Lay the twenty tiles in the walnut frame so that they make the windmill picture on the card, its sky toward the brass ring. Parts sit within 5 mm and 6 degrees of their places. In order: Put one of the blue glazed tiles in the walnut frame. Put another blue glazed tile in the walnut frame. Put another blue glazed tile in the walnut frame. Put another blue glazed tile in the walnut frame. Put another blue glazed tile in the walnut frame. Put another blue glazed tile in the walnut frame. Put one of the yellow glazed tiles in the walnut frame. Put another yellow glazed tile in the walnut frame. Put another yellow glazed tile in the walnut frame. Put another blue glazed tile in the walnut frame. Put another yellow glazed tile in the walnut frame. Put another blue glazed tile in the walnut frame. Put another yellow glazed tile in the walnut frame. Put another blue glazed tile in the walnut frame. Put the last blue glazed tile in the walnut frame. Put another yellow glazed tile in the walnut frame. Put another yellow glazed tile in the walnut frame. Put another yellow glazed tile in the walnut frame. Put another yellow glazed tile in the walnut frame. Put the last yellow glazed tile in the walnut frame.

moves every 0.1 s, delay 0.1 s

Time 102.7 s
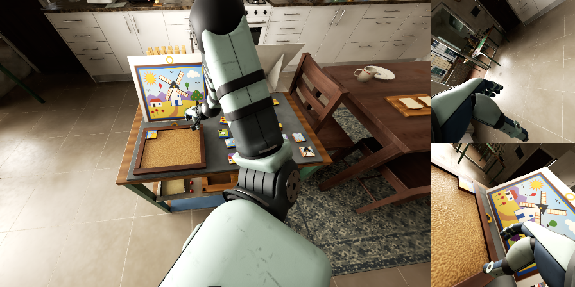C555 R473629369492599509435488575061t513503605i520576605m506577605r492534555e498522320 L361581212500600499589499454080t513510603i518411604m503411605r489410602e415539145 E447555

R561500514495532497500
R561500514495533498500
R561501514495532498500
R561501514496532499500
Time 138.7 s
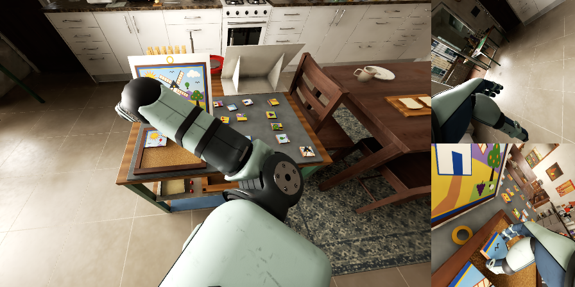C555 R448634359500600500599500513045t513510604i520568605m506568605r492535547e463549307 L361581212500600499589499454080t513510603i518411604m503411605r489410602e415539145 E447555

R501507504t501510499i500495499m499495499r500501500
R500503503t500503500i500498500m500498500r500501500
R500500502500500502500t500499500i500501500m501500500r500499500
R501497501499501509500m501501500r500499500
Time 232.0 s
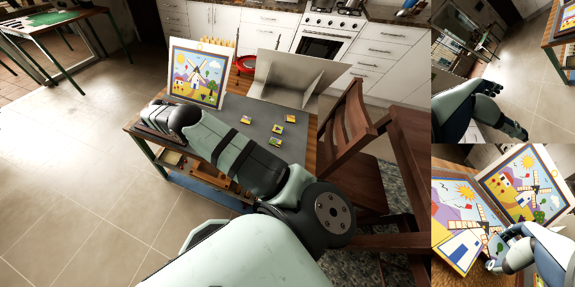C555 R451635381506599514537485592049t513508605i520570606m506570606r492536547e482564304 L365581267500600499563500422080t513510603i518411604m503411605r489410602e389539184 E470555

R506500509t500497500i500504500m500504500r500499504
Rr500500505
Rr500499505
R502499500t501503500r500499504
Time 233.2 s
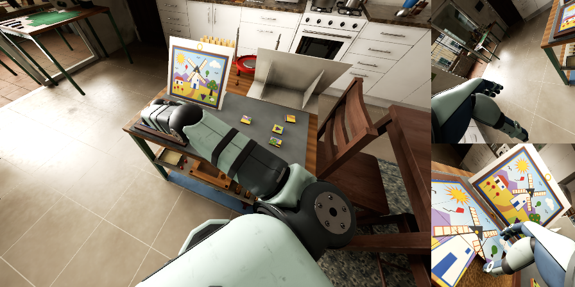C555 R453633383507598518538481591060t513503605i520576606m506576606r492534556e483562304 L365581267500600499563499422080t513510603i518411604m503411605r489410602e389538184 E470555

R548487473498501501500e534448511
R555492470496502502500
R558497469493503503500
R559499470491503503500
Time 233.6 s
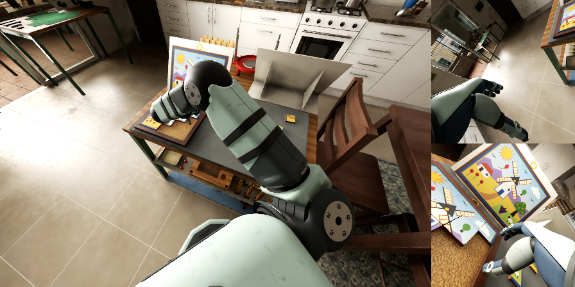C555 R472628374506599516541483590061t513502605i520577606m506577606r492534556e496540308 L365581267500600499563499422080t513510603i518411604m503411605r489410602e389539184 E470555

R559500470491503504500
R560500470492503503500
R561501470494503502500
R556501472496503502500
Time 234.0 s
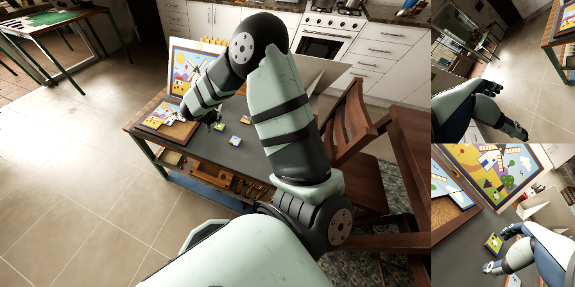C555 R496628361501600504545496589061t513502605i520577606m506577606r492534556e517527311 L365581268500600499563499422080t513510603i518411604m503411605r489410602e389539184 E470555

R549502475498503501500
R538503480
R526503487
R516502492500501499500
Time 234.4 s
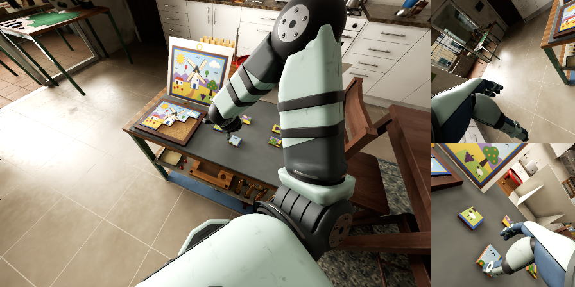C555 R516628351499600501549500587061t513502605i520577606m506577606r492534556e531521311 L365581268500600499563499422080t513510603i518411604m503411605r489410602e388539185 E470555

R508501496
R504500498
hold
hold
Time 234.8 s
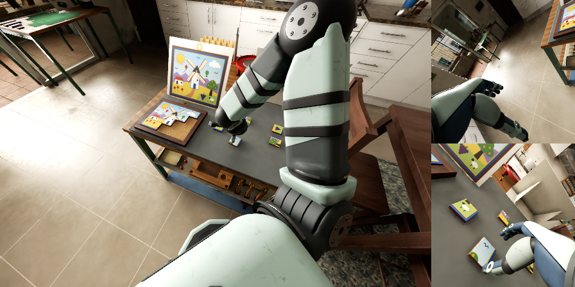C555 R521629349500600501549499587061t513502605i520577606m506577606r492534556e533521311 L365581268500600499563499422080t513510603i518411604m503411605r489410602e388539185 E470555

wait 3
R500500500
hold
hold
R501500499
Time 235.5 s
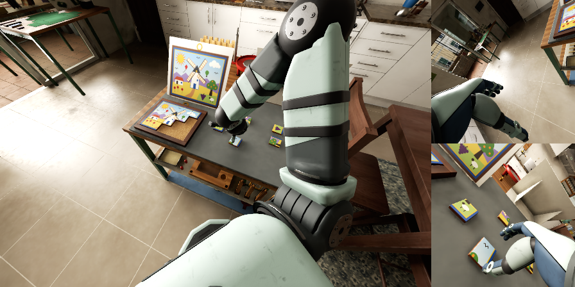C555 R521629349500600501549499587061t513502605i520577606m506577606r492534556e532521311 L365581268500600499563499422080t513510603i518411604m503411605r489410602e388539184 E470555

hold
R501502500
R500514500499501501500
R499527500t499499500m500499500
R500528500t499503500i500497500m500495500
R500520500t499506500i500494500m500492500
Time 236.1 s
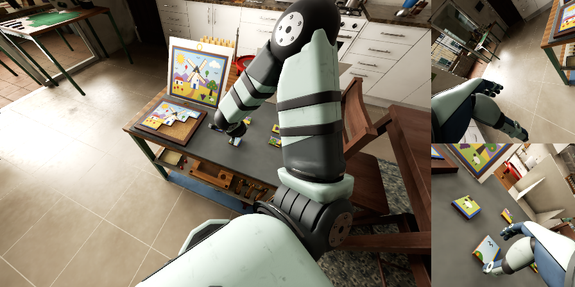C555 R520635349500600500550500586062t513502605i520577606m506577606r492534556e530525315 L365581268500600499563500422080t513510603i518411604m503411605r489410602e388539185 E470555

R501510499t500510500i500491500m500490500
R502503498500501500500t500509500i500492500m500495500
R501500499t500502500i500497500m500496500
Rt500499499i500501499m499499499
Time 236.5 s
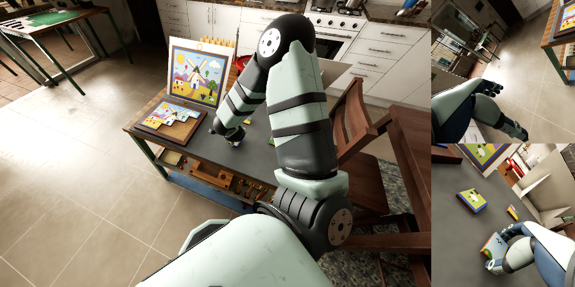C555 R520640349500600500551500586047t513509605i520569606m506569606r492534556e527529318 L365581267500600499563499422080t513510603i518411604m503411605r489410602e389539184 E470555

Rt501504499i499498499m499496499r500500499
Rt501510499i499496499m500495498r500500497
Rt501513499i499494500m500494499
hold
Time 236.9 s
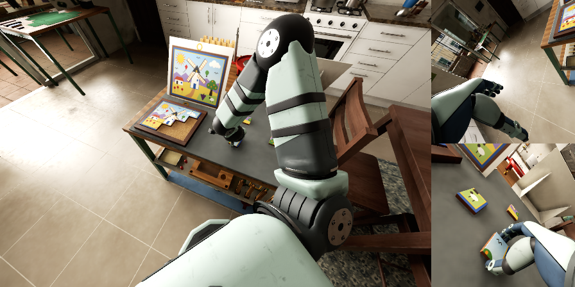C555 R520641349500600500551500586047t513509604i520568605m505568605r492534555e527530318 L365581268500600499563499422080t513510603i518411604m503411605r489410602e389539184 E470555

Rt500513499i500493500m500492499r500500498
Rr500500498
Rt500513499r500500498
hold
Rr500500498
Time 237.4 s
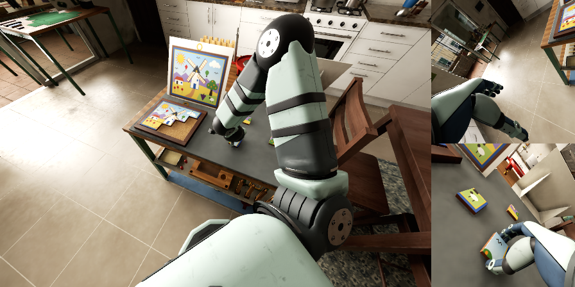C555 R520641349500600500551500586045t513509605i520567605m505567605r492534551e527530318 L365581268500600499563499422080t513510603i518411604m503411605r489410602e388539184 E470555

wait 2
R502491499r500501498
R500482500500499500500
R490476504501498500500
R479476509
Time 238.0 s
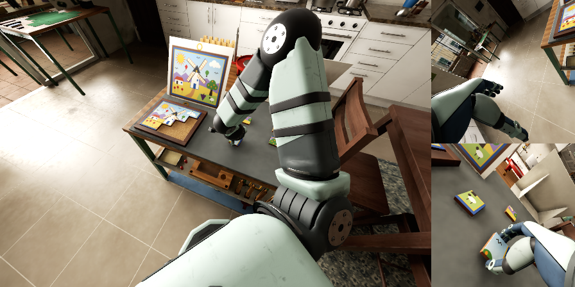C555 R520637349500600500551500586045t512509605i520567605m506567605r492535548e528527316 L365581267500600499563499422080t513510603i518411604m503411605r489410602e389539184 E470555

R466479516500498500500r500501499
R457485520499497499500
R451492522499496498500e472510500
R451497522499497498500
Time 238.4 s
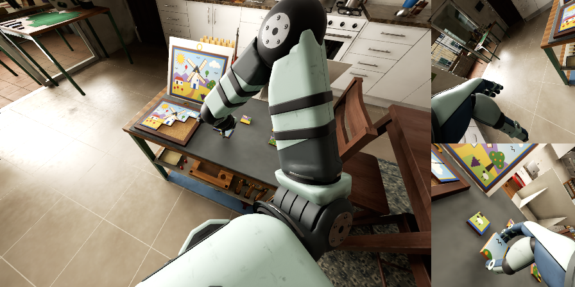C555 R507629355500600500547500588045t512509605i520567605m506567605r492536547e523524311 L365581268500600499563500422080t513510603i518411604m503411605r489410602e388539185 E470555

R451500523498497497500
R451500523498497496500
R451500523498497496500
R452501523499497497500
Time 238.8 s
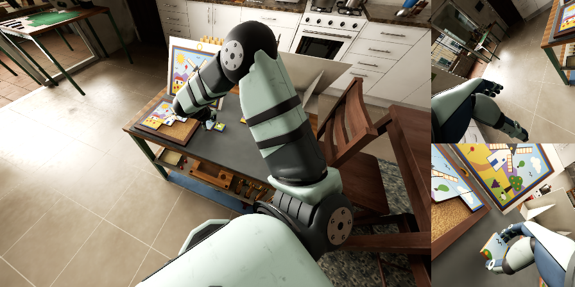C555 R486628364506600497543500590045t512509605i520567605m506567605r492536547e508531311 L365581267500600499563499422080t513510603i518411604m503411605r489410602e389539184 E470555

R459502520500497499500
R466503516500497500500
R476505512
R485507508
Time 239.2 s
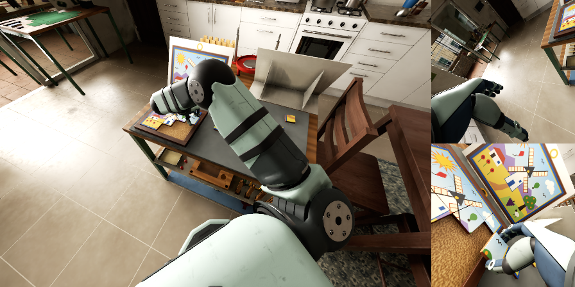C555 R467629373509600496539500592045t512509605i520567605m506567605r492536547e495544309 L365581267500600499563499422080t513510603i518411604m503411605r489410602e389539184 E470555

R493505504
R499503501
hold
hold
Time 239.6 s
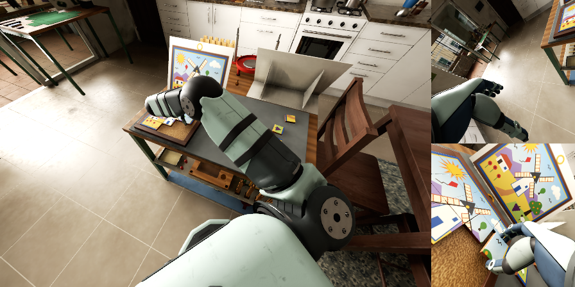C555 R463631375509600496538500593045t512509605i520567605m506567605r492536547e491550309 L365581267500600499563499422080t513510603i518411604m503411605r489410602e389539184 E470555

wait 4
R502499499
hold
hold
hold
R502506501500499501500
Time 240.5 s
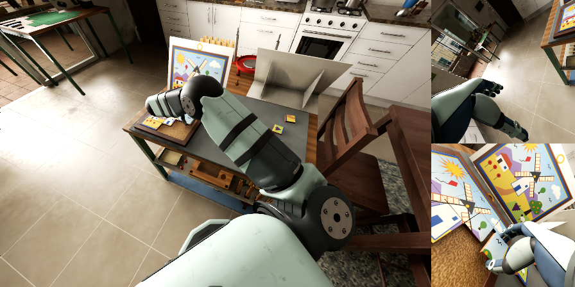C555 R463632375509600496538500593045t512509605i520567605m506567605r492536547e491550309 L365581267500600499563499422080t513510603i518411604m503411605r489410602e389539184 E470555

R502512502
R500511502500499501500
R497504502501499501500
R498503500503499505500
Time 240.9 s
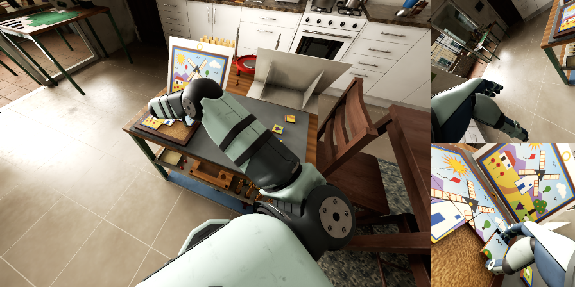C555 R462635375508600497537500593045t512509605i520567605m506567605r492536547e491552310 L365581267500600499563499422080t513510603i518411604m503411605r489410602e389539184 E470555

R501504499504500509500t500511499i499495499m500495499
R502503499503500508500t500504500i500498500m500498500
R502500500502500503500t501500500i500501500m500501500
R501497499507501497500t500499500
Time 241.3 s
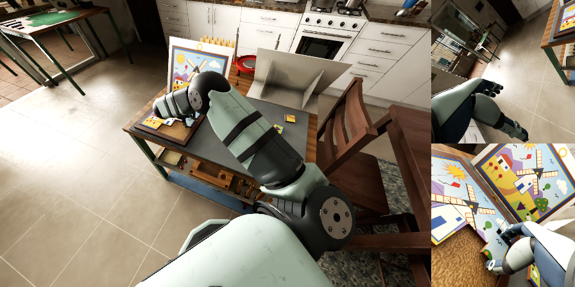C555 R462637376499600501536500593046t512508605i520568605m505567605r492536547e494550312 L365581267500600499563500422080t513510603i518411604m503411605r489410602e389539184 E470555

R501494498513502493500i500501500m500501500
R503495502512501493500t500499500i500501500m500501500
R506496509508500496500t500497500i500503500m500503500
R508498512504500499500t500496500i500505500m500505500
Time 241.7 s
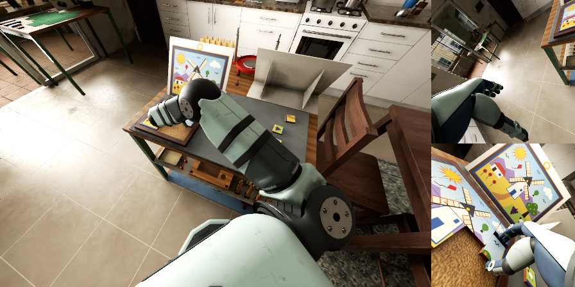C555 R463635377507599515537484591049t512507605i520569605m505569605r492536547e490551309 L365581268500600499563499422080t513510603i518411604m503411605r489410602e389539185 E470555

R506500509i500504500m500504500
R504500504
R502499501
hold
